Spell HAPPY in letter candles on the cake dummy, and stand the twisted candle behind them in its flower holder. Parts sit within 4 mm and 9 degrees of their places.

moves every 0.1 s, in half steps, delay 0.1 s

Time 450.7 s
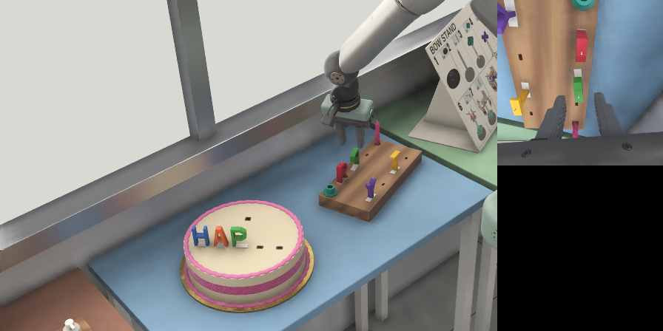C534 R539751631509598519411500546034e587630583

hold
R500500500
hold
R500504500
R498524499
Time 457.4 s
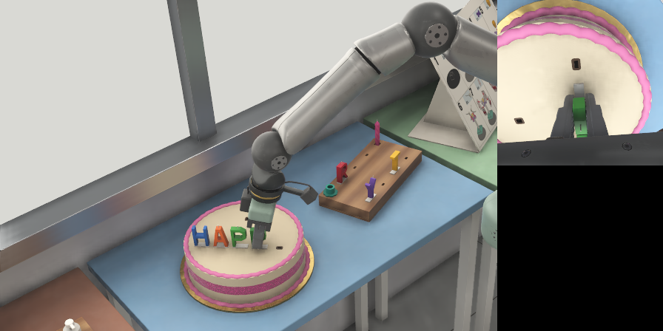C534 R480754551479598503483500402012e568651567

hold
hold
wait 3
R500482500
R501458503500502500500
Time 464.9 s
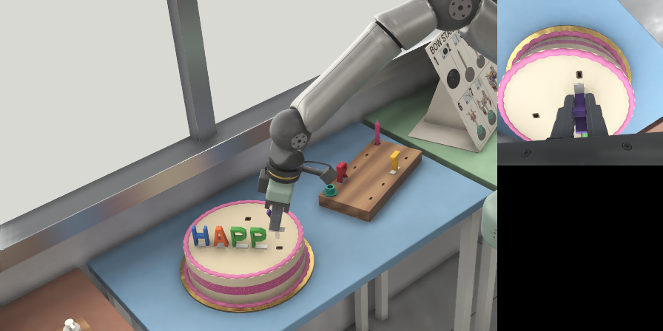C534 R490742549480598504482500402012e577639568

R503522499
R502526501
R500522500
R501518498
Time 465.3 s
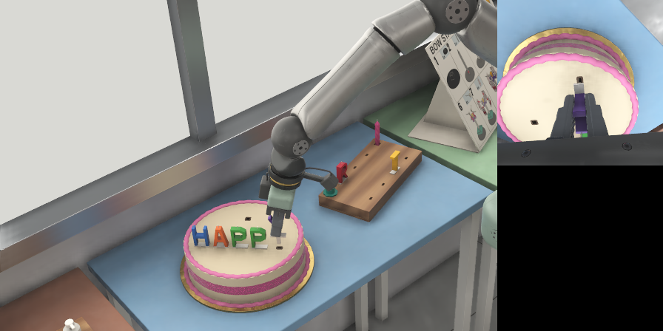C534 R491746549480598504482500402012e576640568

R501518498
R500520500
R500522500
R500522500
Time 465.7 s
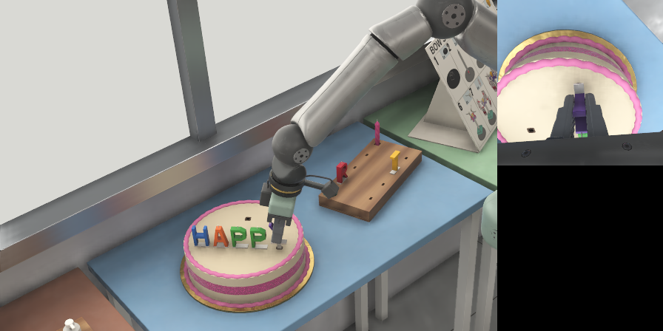C534 R491751549480598504482500402012e575642567

R499520502
hold
R500502500
hold
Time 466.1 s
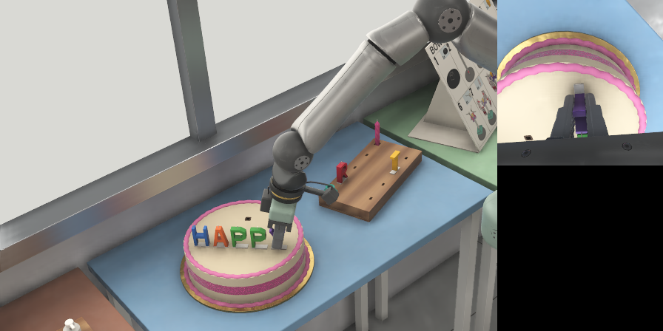C534 R491754549480598504482500402012e573644567

hold
R500500500500498500522
hold
R500500500500500500500
hold
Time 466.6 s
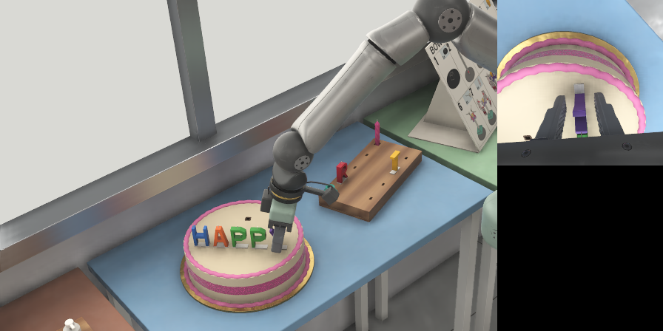C534 R491754549480598504483500402034e573643567

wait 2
R500482500
R501458503
R503430506500498500500
R509416514499494497500
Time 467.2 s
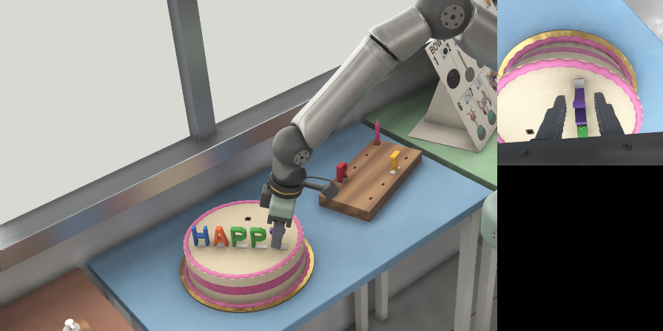C534 R491749549480598504483500401034e575641567

R521434533499490497500
R530464559500486496500
R540494575498482495500
R548514586498482495500
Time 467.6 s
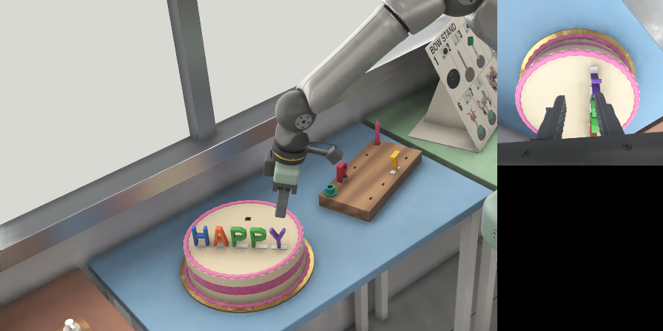C534 R495735557481598502490500400034e583633574

R550520589501480494500
R550520587501480494505
R549520588501480494500
R550522589501480494500
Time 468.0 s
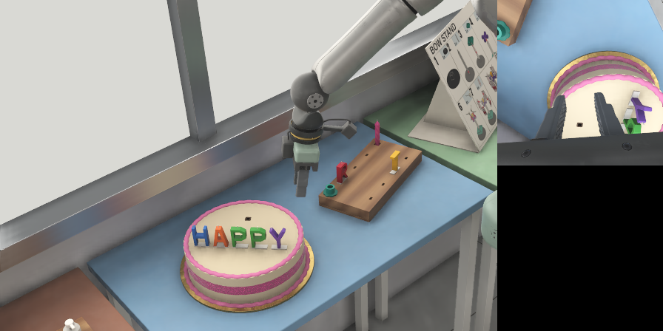C534 R506739576485599499505500400036e589630586

R550526589500482496500
R547528588500484496500
R543532581500488496500
R538536570
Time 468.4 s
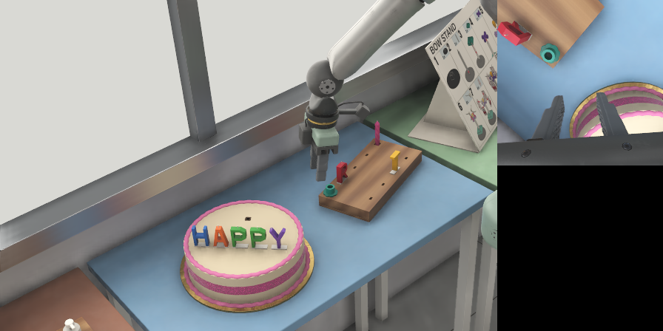C534 R517744596489599498520500402039e594630597

R525532547
R512526524
R504514509
hold
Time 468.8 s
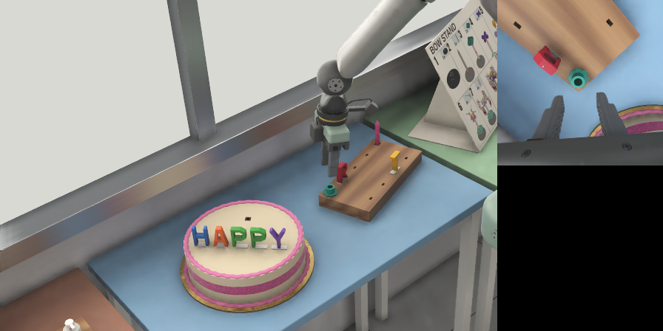C534 R523751607490599497522500402039e595632604

hold
R500500500
R500504500
R500524500
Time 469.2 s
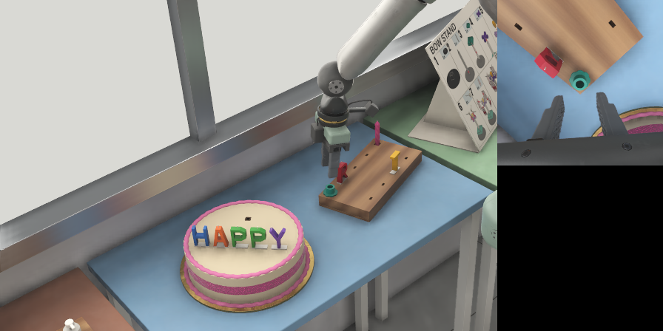C534 R523752607490599498522500402039e595632604

R498546499
R498554499
R500550500
R500536500
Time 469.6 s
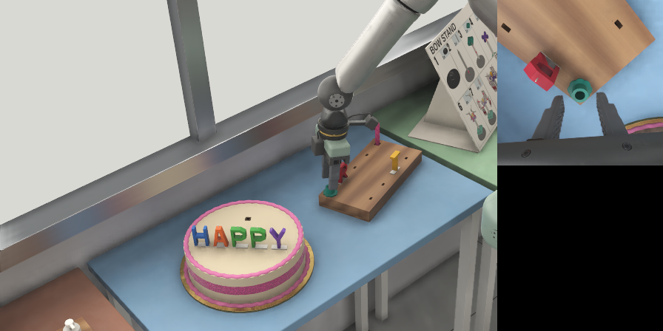C534 R523762607490599498522500402039e591636605

R500520500
R502508501
hold
hold
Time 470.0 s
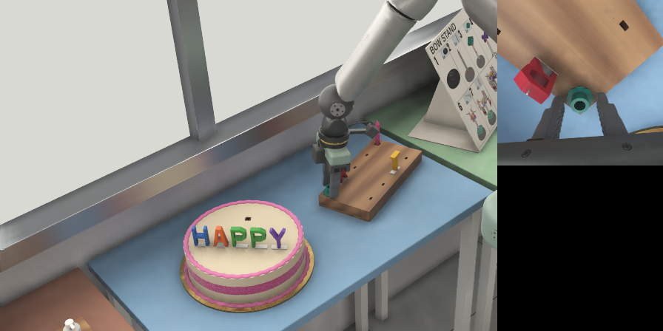C534 R523766607490599498522500402039e588639606

R500500500500500500479
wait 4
R500500500500500500497
hold
hold
R500476500
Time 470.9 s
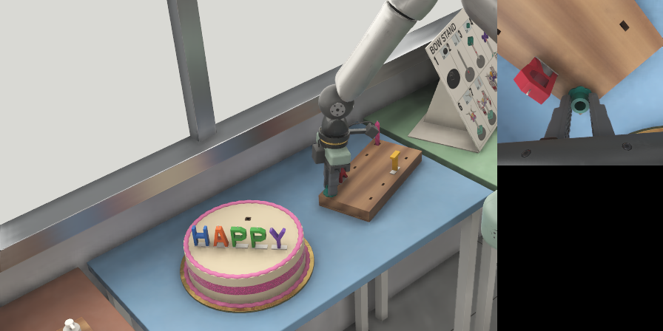C534 R523766607490599498522500402020e588639606

R498450499
R494430495
R481422488500498500500
R458430472500496500500
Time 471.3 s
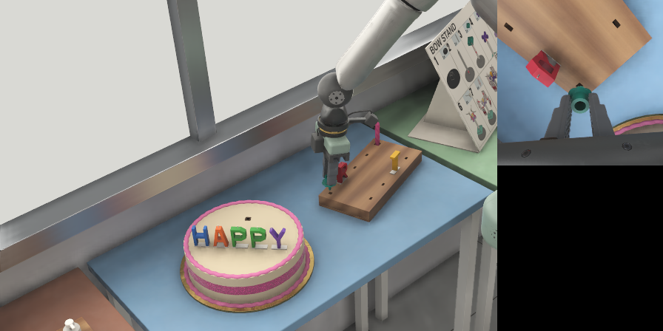C534 R522756607490599498522500402020e592634604

R435444457500494500500
R419460447500494500500
R417470443500494500500
R415480442500492500500
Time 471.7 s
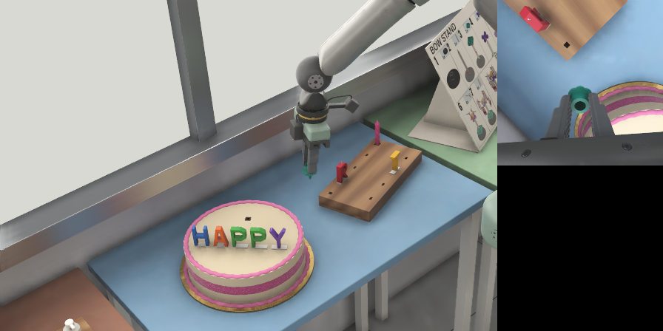C534 R509743598490599497526500403020e590634599

R415486442500492500500
R415490442500494500500
R415496442500494500500
R419512447
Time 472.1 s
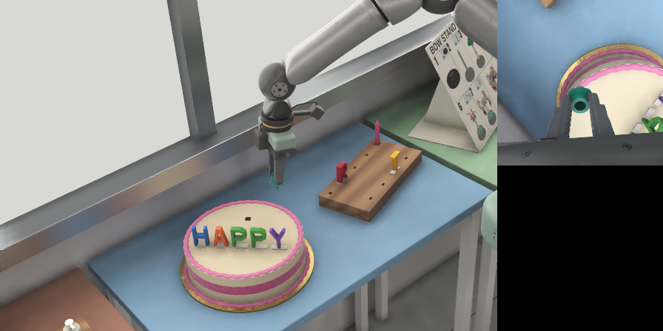C534 R490739585491600497531500405020e578643593

R432526453
R458530472501500503500
R482526491
R496516500
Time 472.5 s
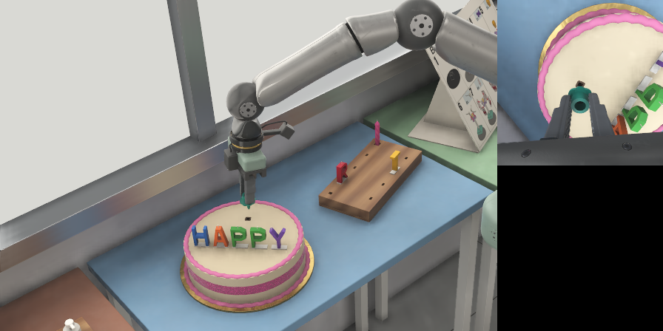C534 R476744575491600497533500405020e567656586

hold
hold
hold
R500510500
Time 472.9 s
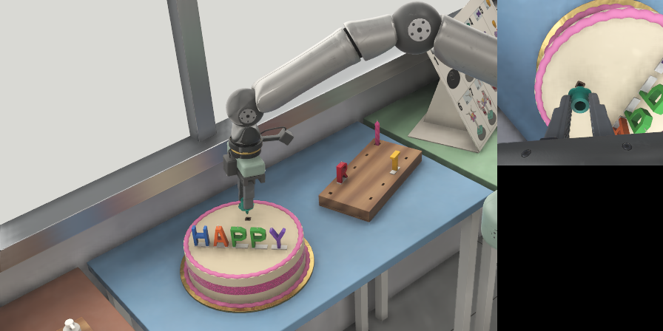C534 R475746575490599497533500405020e566658586

R501518498
R501520498
R500516500
R500518500
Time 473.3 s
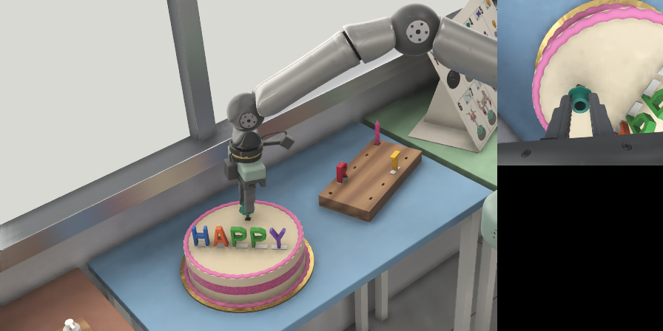C534 R475749575490599497532500405020e565659586

R500520500
R500520500
R500518500
R500510500
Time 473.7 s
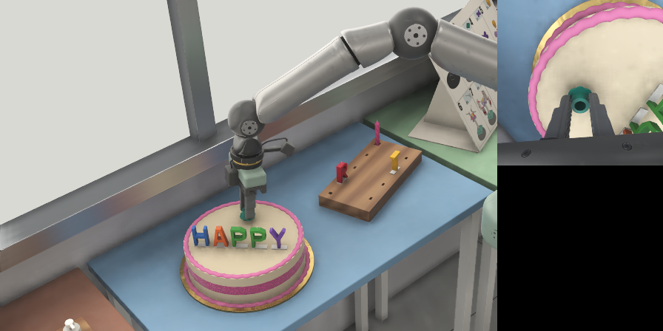C534 R475753575490599497532500405020e564661586

hold
hold
R500500500500500500519
hold
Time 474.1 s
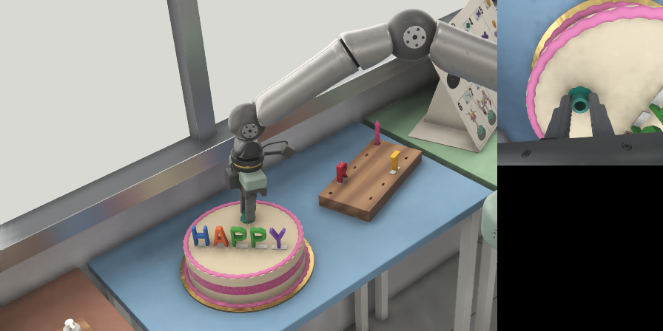C534 R475754575490599497533500405020e564661586

hold
hold
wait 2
R500482500
R503462504
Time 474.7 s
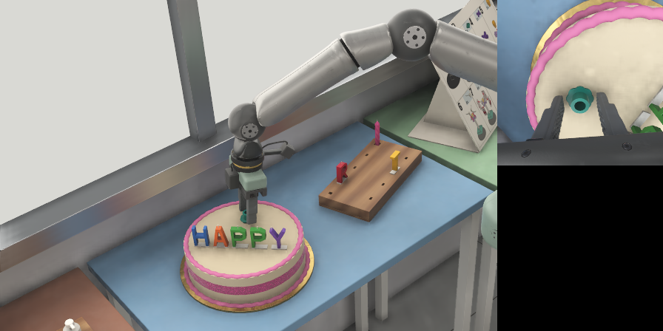C534 R475754575490599497533500405039e564661586

R518456518e521468520
R536464535500502500500
R555474554499504502500
R570486566499506502500
